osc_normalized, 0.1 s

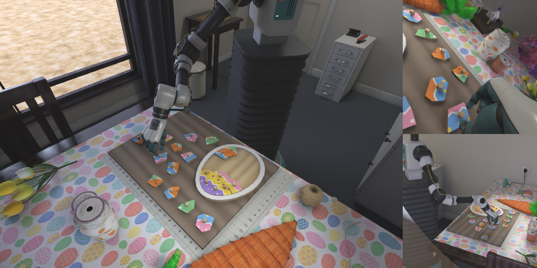R 429 -563 60, 0 0 -100, 85 -52 0, 11, tips 15 28 124, 15 65 125, 6 43 74, -10 40 66, -21 39 59. Base. Camera 1073 -476 723, -73 9 -67, 12 99 0

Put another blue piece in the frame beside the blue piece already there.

[0.004, -0.004, -0.024, 0.000, 0.000, 0.000, 0.83, 0.000, 0.018, -0.006, 0.001, -0.016, -0.006, 0.001, 0.000, -0.007, 0.001, 0.006, -0.007, 0.000, 0.000, 0.000, 0.000, 0.000, 0.000]
